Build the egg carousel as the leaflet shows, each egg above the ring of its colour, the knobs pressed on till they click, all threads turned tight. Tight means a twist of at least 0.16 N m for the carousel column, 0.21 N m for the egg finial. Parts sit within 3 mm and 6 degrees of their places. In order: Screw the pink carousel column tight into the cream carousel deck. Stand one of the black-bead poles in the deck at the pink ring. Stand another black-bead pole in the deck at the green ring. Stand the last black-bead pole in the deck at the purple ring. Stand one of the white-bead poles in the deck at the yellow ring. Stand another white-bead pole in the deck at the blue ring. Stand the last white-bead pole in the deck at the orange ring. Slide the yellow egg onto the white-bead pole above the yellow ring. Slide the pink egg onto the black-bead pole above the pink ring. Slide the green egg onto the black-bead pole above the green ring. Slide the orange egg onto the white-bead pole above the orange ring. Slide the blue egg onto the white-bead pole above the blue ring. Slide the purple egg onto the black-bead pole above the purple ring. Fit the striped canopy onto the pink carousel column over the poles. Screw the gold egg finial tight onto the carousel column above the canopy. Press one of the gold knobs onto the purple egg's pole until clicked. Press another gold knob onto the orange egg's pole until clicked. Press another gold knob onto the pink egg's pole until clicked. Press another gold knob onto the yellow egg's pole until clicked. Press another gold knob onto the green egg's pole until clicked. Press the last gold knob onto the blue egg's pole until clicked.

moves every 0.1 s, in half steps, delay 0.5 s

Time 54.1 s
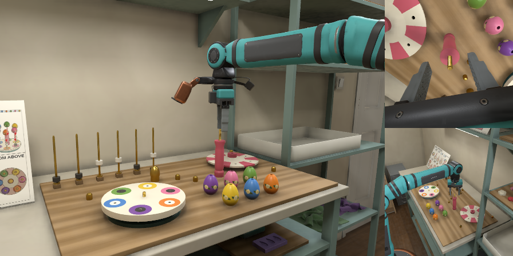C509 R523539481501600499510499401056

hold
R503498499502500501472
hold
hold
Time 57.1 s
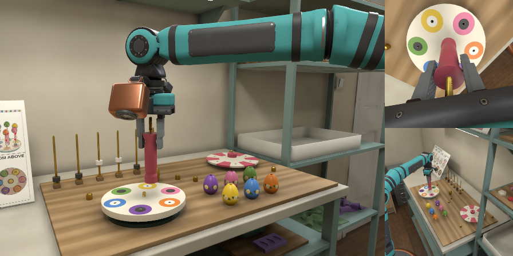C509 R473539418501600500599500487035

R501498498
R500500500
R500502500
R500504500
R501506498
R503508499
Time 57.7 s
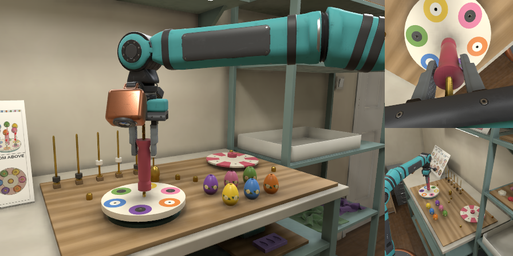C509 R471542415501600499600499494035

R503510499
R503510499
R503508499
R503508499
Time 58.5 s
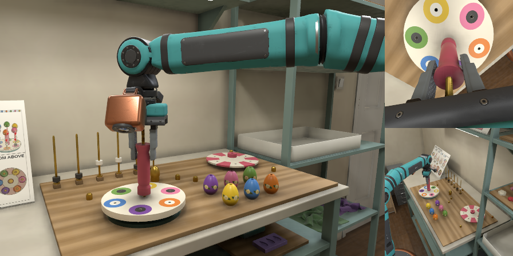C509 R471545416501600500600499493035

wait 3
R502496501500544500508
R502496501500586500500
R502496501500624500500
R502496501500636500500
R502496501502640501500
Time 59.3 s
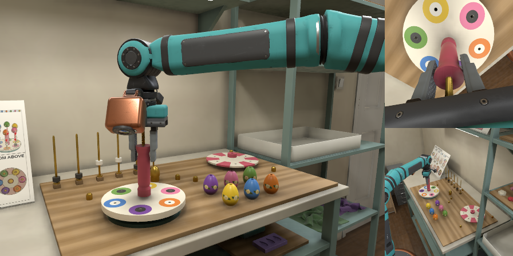C509 R471545415501600500600499494035

R502496501502634501500
R502496501502610501500
R502496501502582501500
R502496501502562501500
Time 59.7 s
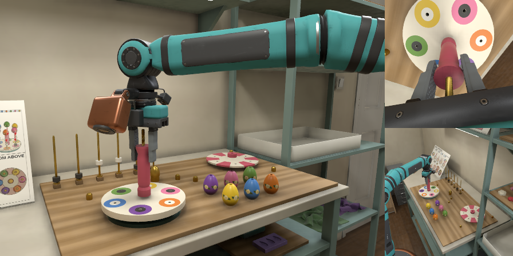C509 R471545415501600499591499459035

R502496501502552501500
R502496501500548500500
R502496501500552500500
R502496501500576500500
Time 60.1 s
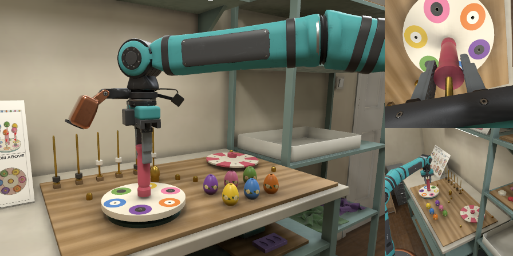C509 R471545415500600499535499406035

R502496501502604501500
R502496501502626501500
R502496501502630501500
R502496501502610501500
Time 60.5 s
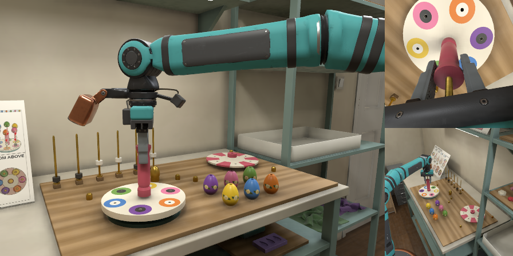C509 R471545415500600500509500400035

R502496501500584500500
R502496501500562500500
R502496501500552500500
R502496501500548500500
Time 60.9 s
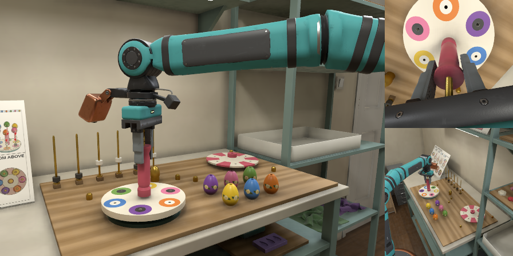C509 R471545415500600500460500408035

R502496501500552500500
R502496501500576500500
R502496501500604500500
R502496501500626500500
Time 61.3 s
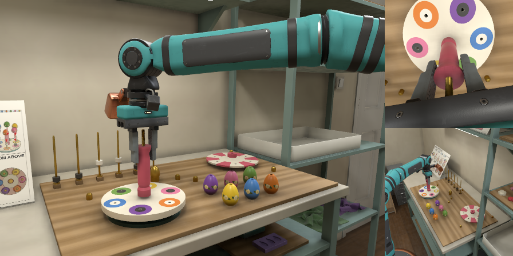C509 R471545415500600500419500442035

R502496501500636500500
R502498501500638500500
R502498501500634500500
R502498501501610498500
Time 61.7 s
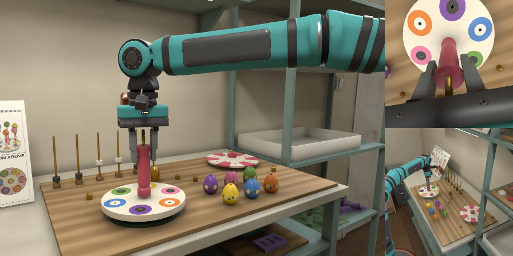C509 R471545415500600500405500468035

R502498501501584498500
R502498501500562500500
R502498501500552500500
R502498501500548500500
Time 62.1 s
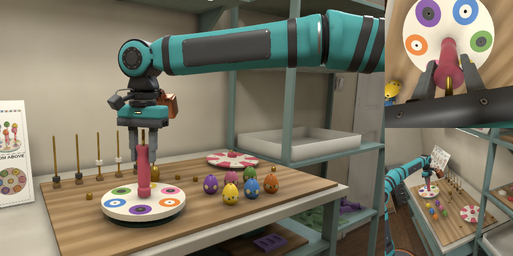C509 R471545415500600500408500538035

R502498501500552500500
R502498501500576500500
R502498501500596500500
R502498501500582500500
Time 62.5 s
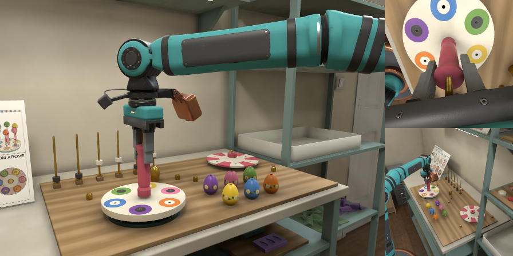C509 R471546415500600501441500580035

R502498501500550500500
hold
hold
hold
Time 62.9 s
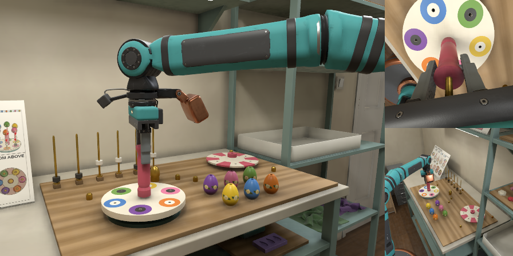C509 R471546415500600500467500594035

hold
R503496499
hold
hold
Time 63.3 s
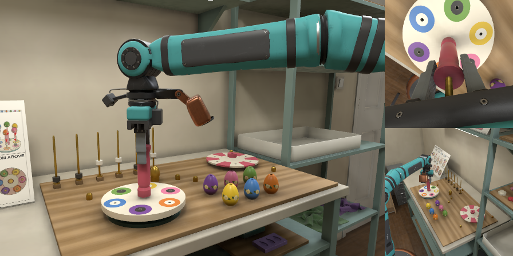C509 R471546415500600500502500600035

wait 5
R503496499500500500510
R503496499500500500508
hold
hold
R502498496500490500500
R503498499500452500500
R503498499500408500500
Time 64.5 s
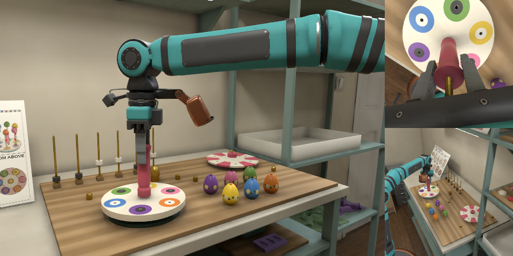C509 R471546416500600500503500600044

R502498501500374500500
R503498499500360500500
R501498498500356500500
R503496499499356502500
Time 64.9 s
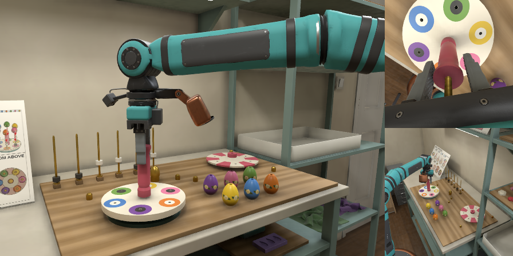C509 R471545416501600500502500600043

R501496498499356502500
R503496499501356503500
R504496497502354501500
R504498497502354501500
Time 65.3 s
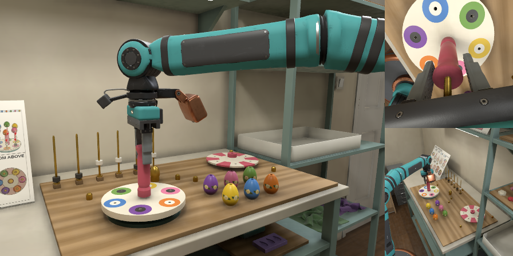C509 R471546416501600500447500585043

R502498496500354500500
R501498498499356502500
R501496498499356502500
R503496499499356502500
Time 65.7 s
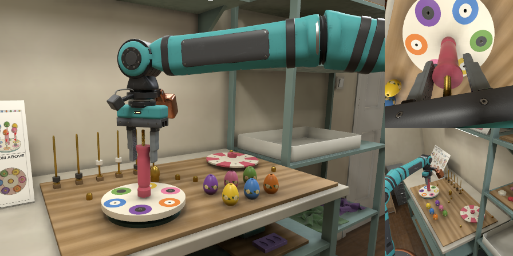C509 R470546416500600500402500520043

R503496499500356500500
R503498499500356500500
R503498499500356500500
R503496499499356502500
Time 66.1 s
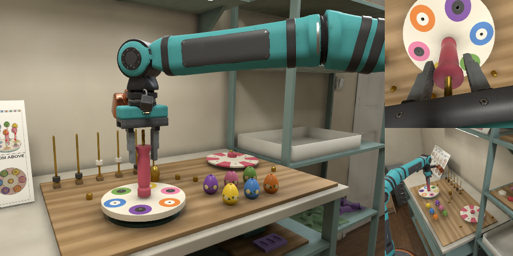C509 R470546415500600500419500442043

R503496499499356502500
R503496499498354499500
R501498498500354500500
R501498498500354500500
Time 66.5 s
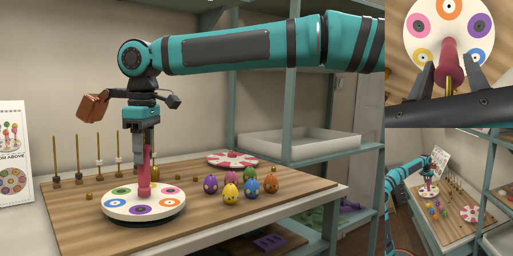C509 R470546416500600500486500401043

R502498496500356500500
R504496497500356500500
R503496499501356498500
R503496499501356498500
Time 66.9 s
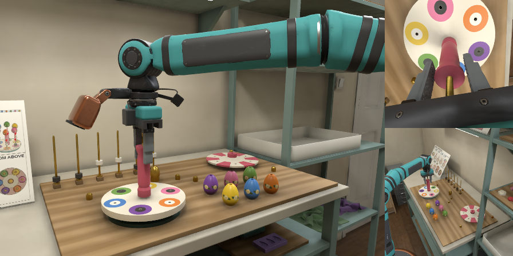C509 R471545416500600500562500422043

R503498499501356498500
R501498498500366500500
R503498499500404500500
hold
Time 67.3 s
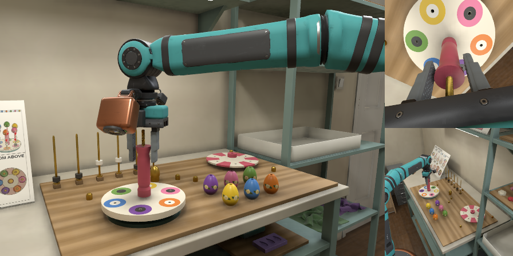C509 R470546415500600500600500492043

hold
hold
hold
R502496496500508500490
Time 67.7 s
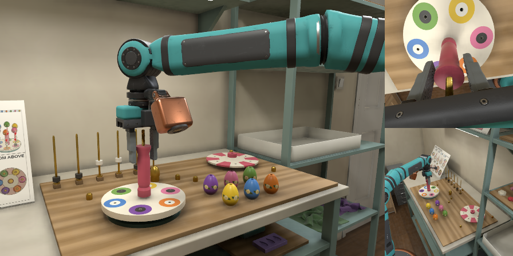C509 R470546416500600500575500566043

R502496496500546500500
R502496496500588500500
R503496499500624500500
R503496499500634500500
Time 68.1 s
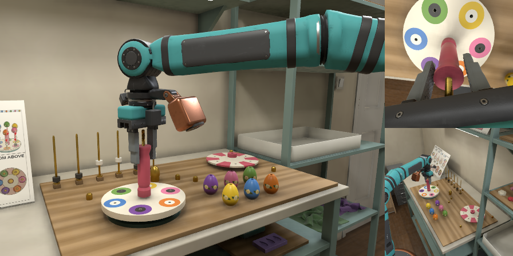C509 R471546416500600500558500581043

R501496498500614500500
R501496498500586500500
R501496498500562500500
R501496498500552500500
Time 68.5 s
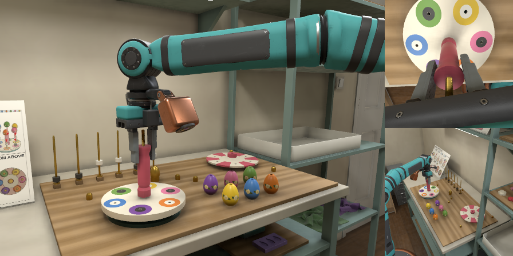C509 R471545416500600500579500562035

R501496498500548500500
R501496498500552500500
R501498498500578500500
R501498498500608500500
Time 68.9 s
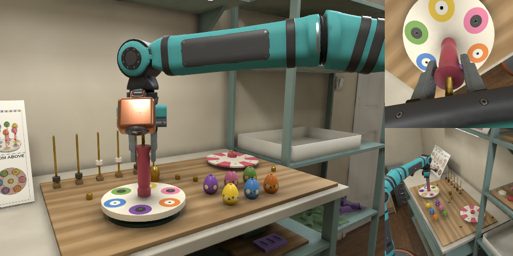C509 R471546416501600500600499501035

R501498498500630500500
R501498498500636500500
R501498498500614500500
R501498498502586501500
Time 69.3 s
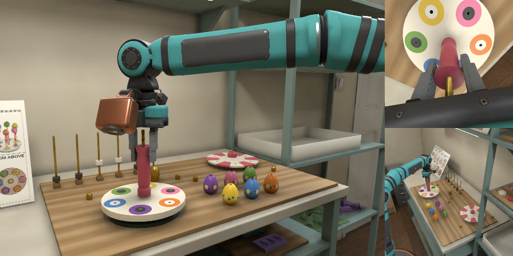C509 R471546416500600500597499476035

R501496498502562501500
R499496497502552501500
R501496498500548500500
R500496500500552500500
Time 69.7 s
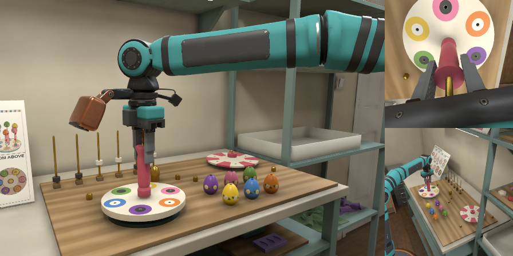C509 R471546415500600499559499419035

R500498500500576500500
R500498500502606501500
R500498500502630501500
R500498500502636501500
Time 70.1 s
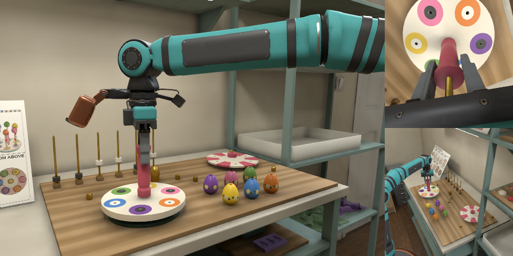C509 R471546415500600500525500403035

R500498500500614500500
R500498500500586500500
R500498500500562500500
R500498500502552501500
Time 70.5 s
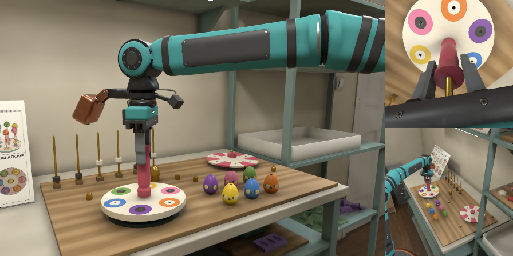C509 R471546415500600499481499402035

R500498500502548501500
R500498500502554501500
R501498498500578500500
R501498498500602500500
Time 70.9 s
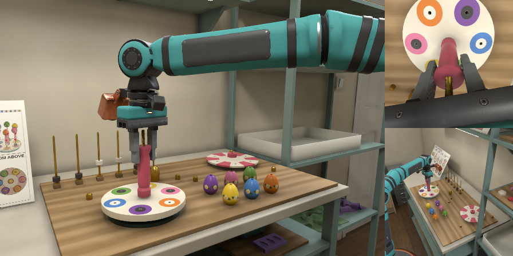C509 R471546415500600499427499432035

R503498499500600500500
R502498501500582500500
R502498501500562500500
R503498499500552500500
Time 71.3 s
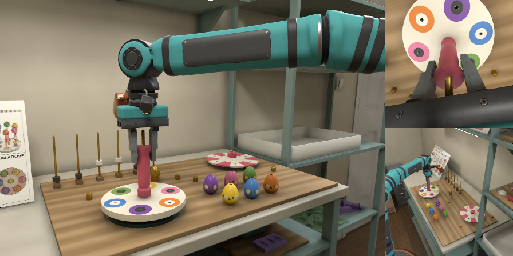C509 R471546415499600500410499456035

R501498498500548500500
R501498498500552500500
R501498498500576500500
R503498499500602500500
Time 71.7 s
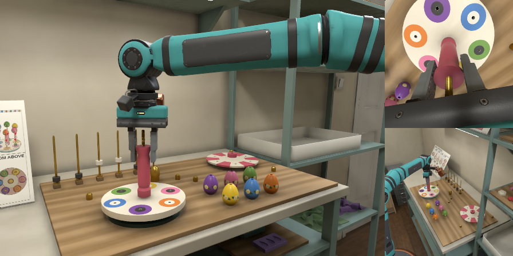C509 R471546415499600500400499506035

R503498499500600500500
R503498499500582500500
R503498499500562500500
R503498499500552500500
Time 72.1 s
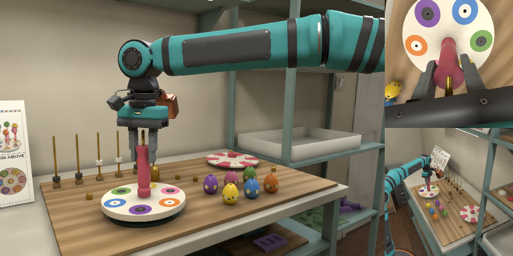C509 R471546415500600500406499535035

R501498498500548500500
R501498498500552500500
R501498498500578500500
R503498499500600500500
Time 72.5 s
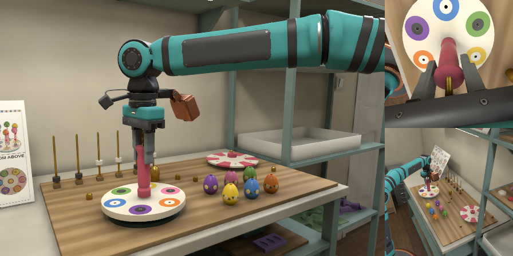C509 R471546415500600501439499579035

R503498499500586500500
hold
hold
hold
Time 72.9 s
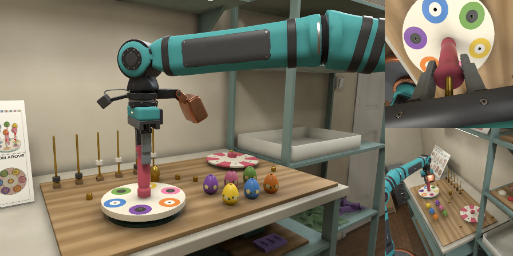C509 R471546415500600501466499594035

hold
hold
R501498498500500500508
hold
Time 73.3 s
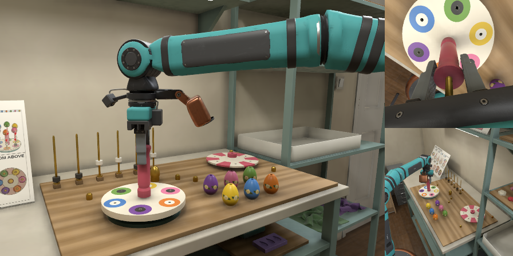C509 R471546415500600501502499600035

hold
R503496499
R503496499500476500500
R503496499500432500500
R503496499500392500500
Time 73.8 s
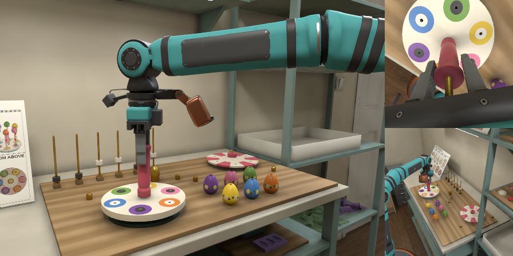C509 R471546416500600501503499600043

R504496497500366500500
R504496497500358500500
R504498497500356500500
R501498498500356500500
